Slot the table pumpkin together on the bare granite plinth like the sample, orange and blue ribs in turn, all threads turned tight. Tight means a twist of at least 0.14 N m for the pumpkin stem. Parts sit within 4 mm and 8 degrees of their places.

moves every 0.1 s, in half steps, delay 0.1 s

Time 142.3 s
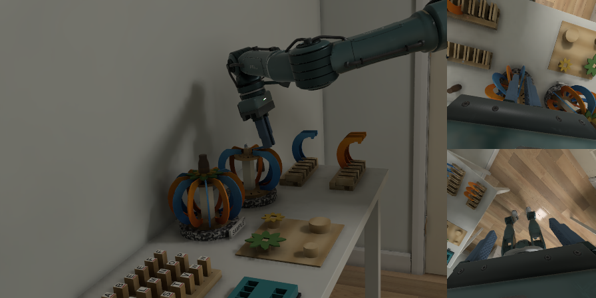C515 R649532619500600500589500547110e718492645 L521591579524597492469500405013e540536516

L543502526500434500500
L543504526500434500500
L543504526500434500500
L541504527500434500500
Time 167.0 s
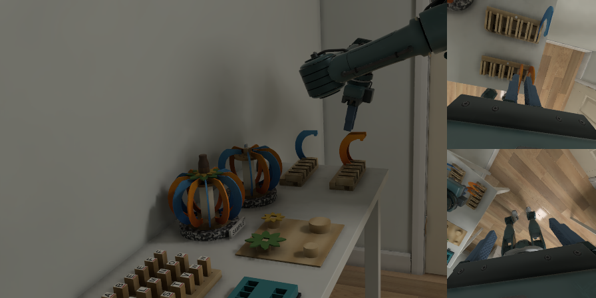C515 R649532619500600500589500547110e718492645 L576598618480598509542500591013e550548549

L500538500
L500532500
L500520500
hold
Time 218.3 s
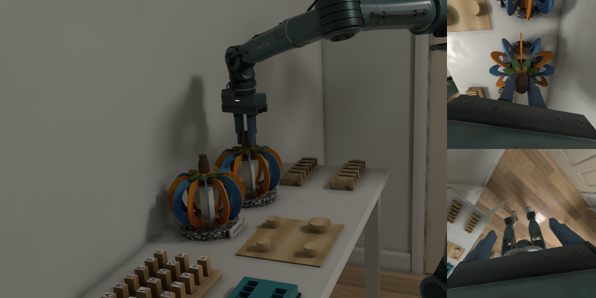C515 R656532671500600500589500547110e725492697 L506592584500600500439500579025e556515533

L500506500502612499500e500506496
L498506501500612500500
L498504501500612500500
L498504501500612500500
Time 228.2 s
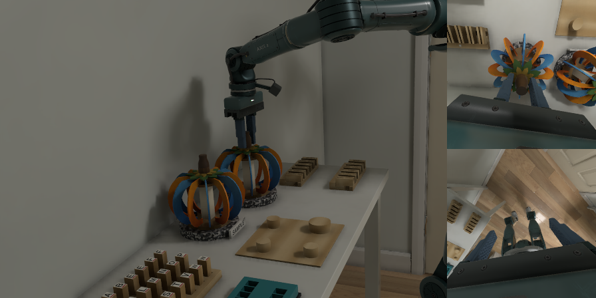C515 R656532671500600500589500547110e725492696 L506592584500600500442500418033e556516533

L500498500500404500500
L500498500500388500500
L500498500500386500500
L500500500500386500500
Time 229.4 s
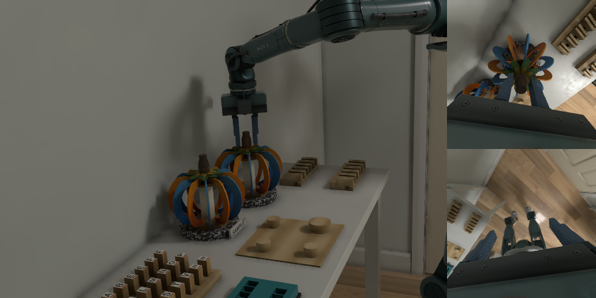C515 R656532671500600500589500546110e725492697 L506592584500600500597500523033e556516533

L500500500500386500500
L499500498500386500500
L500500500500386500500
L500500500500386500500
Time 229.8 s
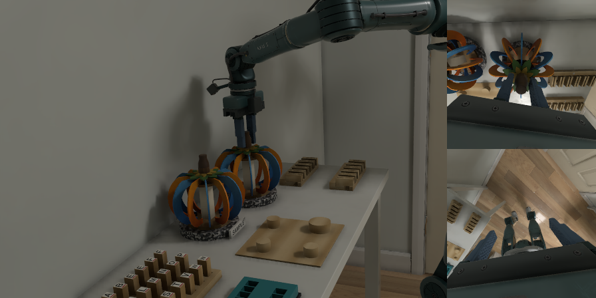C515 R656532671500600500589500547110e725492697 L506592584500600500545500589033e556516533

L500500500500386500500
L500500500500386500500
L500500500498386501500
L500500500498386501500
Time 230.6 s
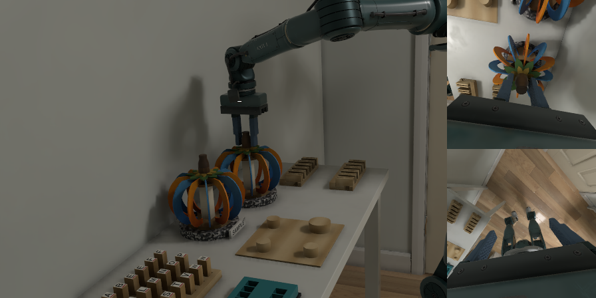C515 R656532671500600500589500546110e725492697 L506592584500600500404500529033e556515533

L500500500500394500500
L500500500500434500500
L500500500500478500487
hold
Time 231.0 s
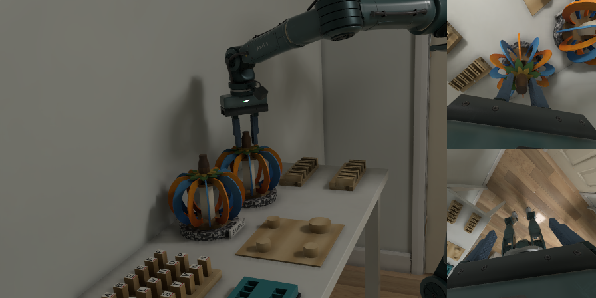C515 R656532671500600500589500547110e725492697 L506592584500600500405500468033e556515533

hold
hold
L500500500500508500500
L500500500500548500494e500508496
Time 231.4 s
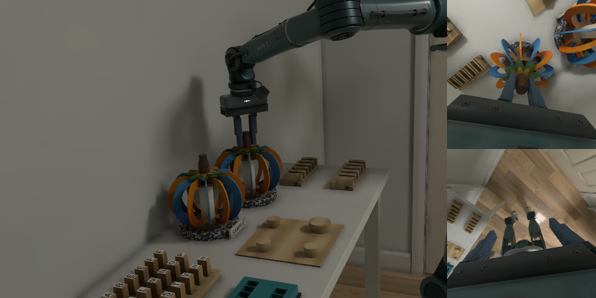C515 R656532671500600500589500547110e725492697 L506592584500600500405500469025e556515533

L500500500500592500500
L500500500500610500500
L500500500500614500500
L502500499500614500500
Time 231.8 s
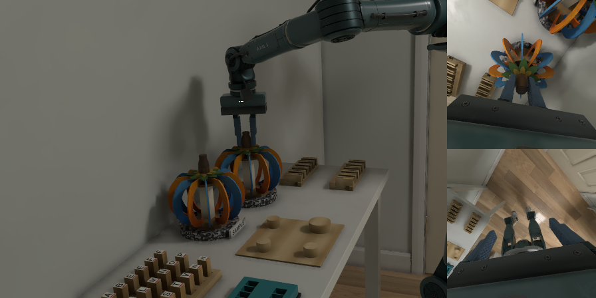C515 R656532671500600500589500547110e725492697 L506592584500600500406500535025e556516533

L503500501499614498500
L503500501499614498500
L503500501500614500500
L502500499499614498500
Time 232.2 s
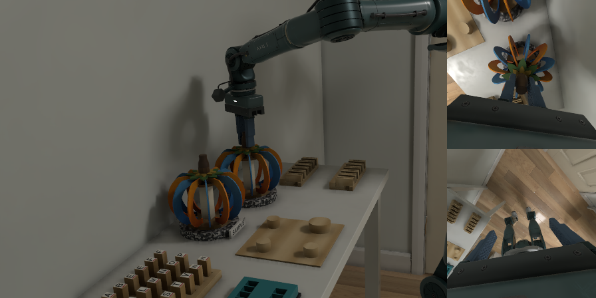C515 R656532671500600500589500547110e725492697 L505592584499600500467500594025e556516533

L502500499499614498500
L502500499499614498500
L502500499499614498500
L502500499499614498500
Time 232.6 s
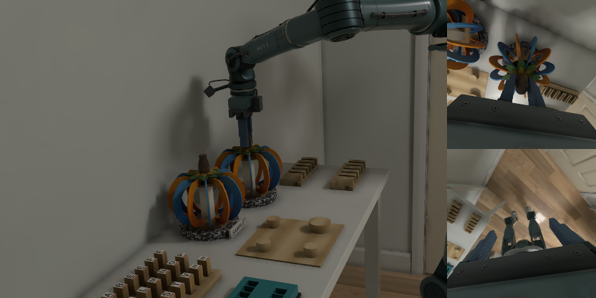C515 R656532671500600500589500547110e725492697 L505592584500600500550500586025e556516533

L502500499500614500500
L502500499500614500500
L502502499499614498500
L502502499499614498500
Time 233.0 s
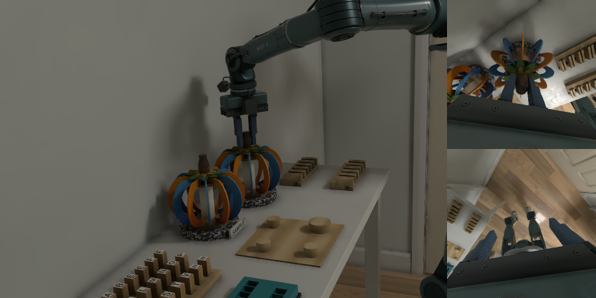C515 R656532671500600500589500547110e725492697 L506592584499600500598501517025e556516533

L502502499499614498500
L502502499499614498500
L502502499499614498500e498508497
L502502499499614498500
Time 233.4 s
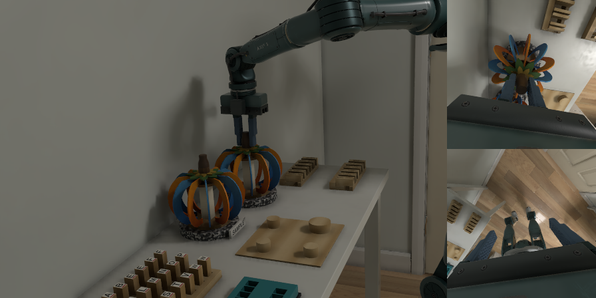C515 R656532671500600500589500547110e725492697 L506592584499600500577500436025e556516533

L500502500499614498500
L500502500499614498500
L500502500499616498500
L500502500502616499500
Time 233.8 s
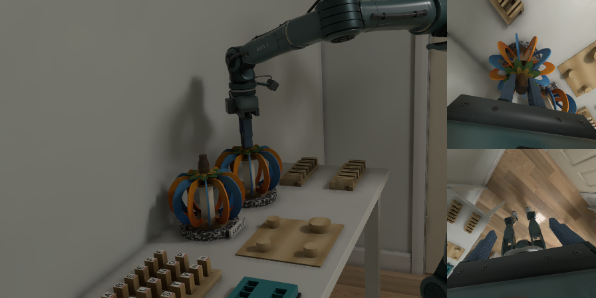C515 R656532671500600500589500547110e725492697 L506592584500600500501500400025e556516533

L500502500502606499500
L500502500500566500500
hold
hold
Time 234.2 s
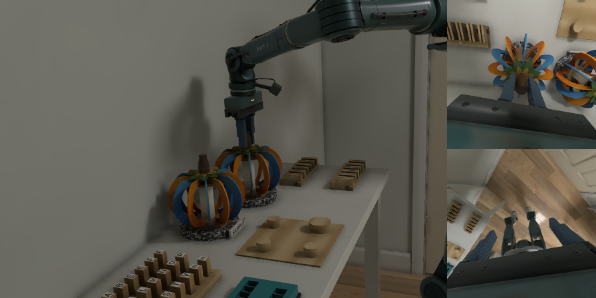C515 R656532671500600500589500547110e725492697 L506592584500600500442500418025e556516533

hold
L500502500500500500510
L500502500500500500508
hold
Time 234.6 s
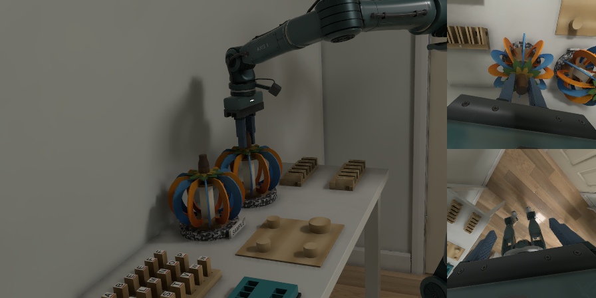C515 R656532671500600500589500546110e725492697 L506593584500600500442500419033e556516533

hold
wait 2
L500498500500450500500
L500498500500402500500
L500498500500388500500
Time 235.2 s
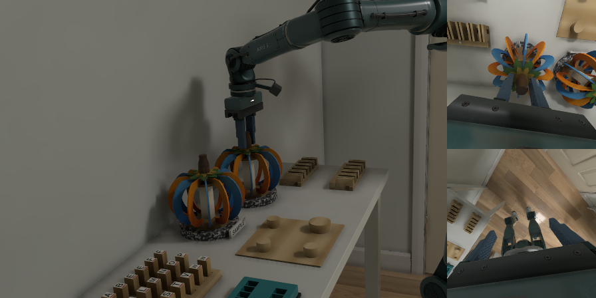C515 R656532671500600500589500547110e725492697 L506593584500600500465500406033e556516533

L500498500500386500500
L500500500500386500500
L500500500498386501500
L500500500498386501500
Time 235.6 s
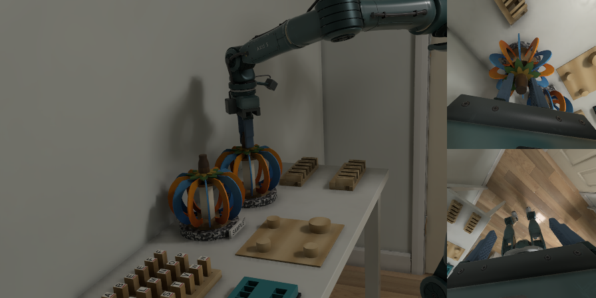C515 R656532671500600500589500547110e725492697 L506592584500600500548500412033e556516533

L500500500500386500500
L500500500500386500500
L500500500500386500500
L500500500500386500500
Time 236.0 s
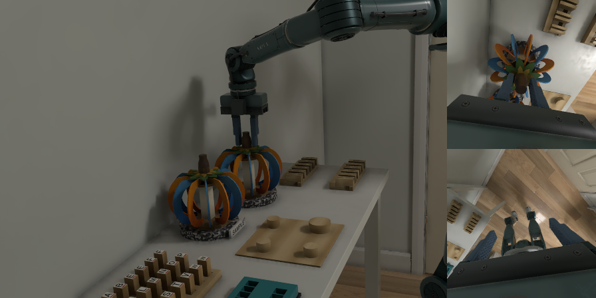C515 R656532671500600500589500547110e725492697 L506592584500600500598500481033e556515533

L498500501498386501500e499506498
L500500500498386501500
L500500500500388500500
L499500498500386500500
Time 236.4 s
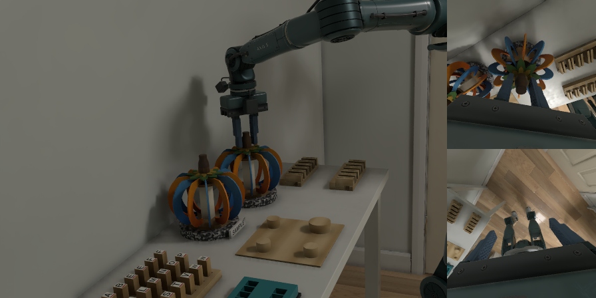C515 R656532671500600499589500547110e725492697 L506592584500600500578500562033e556516533

L500500500500386500500
L501500502500386500500
L500500500498386501500
L500500500498386501500
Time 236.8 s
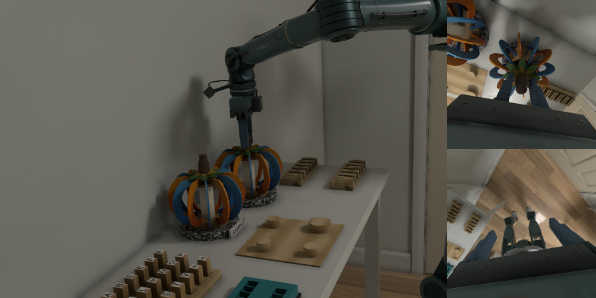C515 R656532671500600500589500546110e725492697 L506592584500600500503500600033e556516533

L500500500501386502500
L500500500501386502500
L500500500500386500500
L500500500500386500500
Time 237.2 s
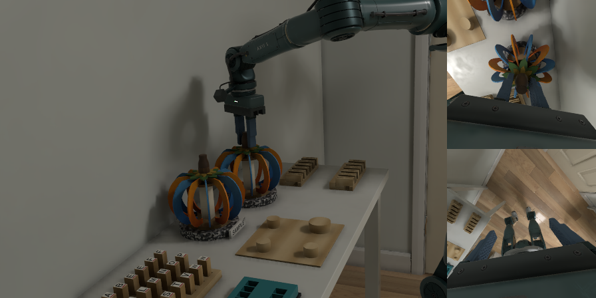C515 R656532671500600500589500547110e725492697 L506592584500600500426500567033e556515533

L500502500500386500500
L500500500500386500500e500506496
L500500500500394500500
L500500500498434501500
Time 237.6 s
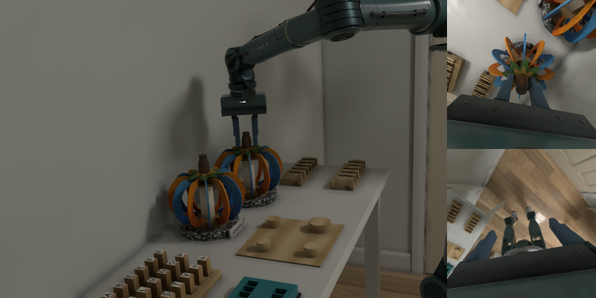C515 R656532671500600500589500547110e725492697 L506592584500600501401500487033e556516533

L500500500498478501487
hold
L500500500
hold
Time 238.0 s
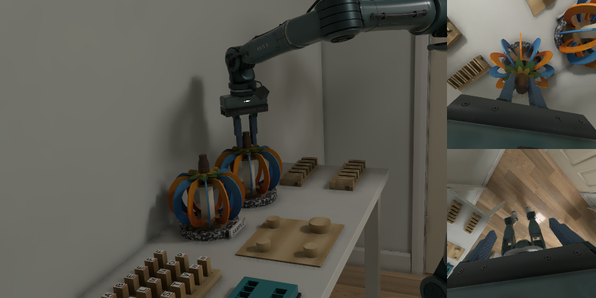C515 R656532671500600500589500547110e725492697 L506592584500600500405500468025e556516533

L502500499500508500500
L502500499500548500494
L502500499500592500500
L500500500502612499500
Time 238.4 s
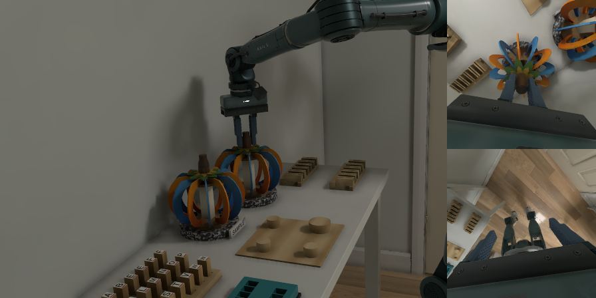C515 R656532671500600500589500546110e725492697 L506592584500600500400499493025e556516533

L500500500499614498500
L500500500499614498500
L500502500499614498500
L500502500500614500500
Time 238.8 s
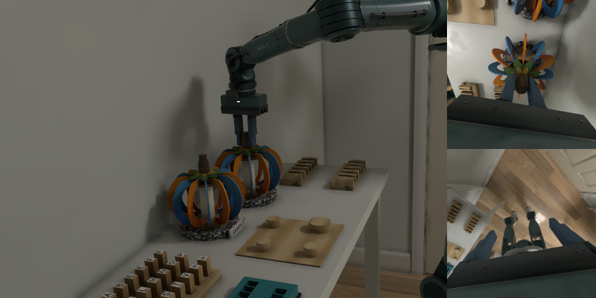C515 R656532671500600500589500547110e725492697 L506592584500600500430500572025e556516533

L500502500500614500500
L500502500499614498500
L500502500499614498500
L500502500499614498500
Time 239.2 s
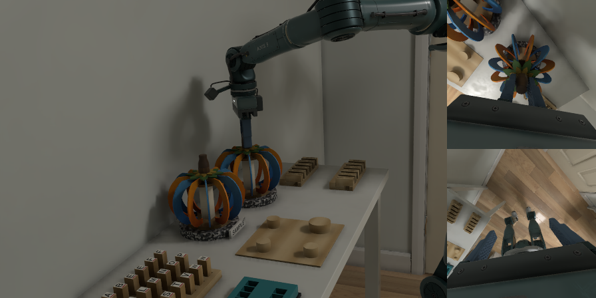C515 R656532671500600500589500547110e725492697 L506592584500600500509500600025e556516533

L500502500500614500500
L500502500500614500500
L500502500499614498500
L500502500499614498500
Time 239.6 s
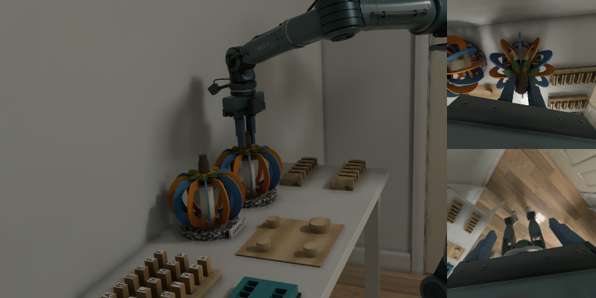C515 R656532671500600500589500547110e725492697 L506592584499600500582500557025e556516533

L500502500502614499500
L500502500502614499500e500506496
L500502500499614498500
L500502500499614498500
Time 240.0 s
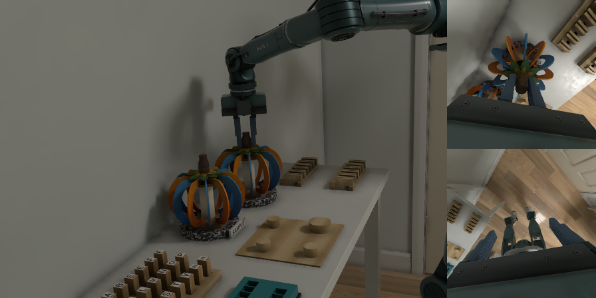C515 R656532671500600499589500546110e725492697 L506592584500600500597500474025e556516533

L500502500500614500500
L500502500500614500500
L500502500500614500500
L500502500499614498500
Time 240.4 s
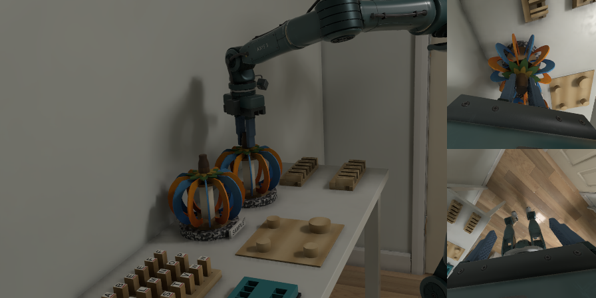C515 R656532671500600500589500546110e725492697 L506593584499600500543500410025e556516533

L502502499499614498500
L502502499500616500500
L502502499502606499500
L502502499499566498500
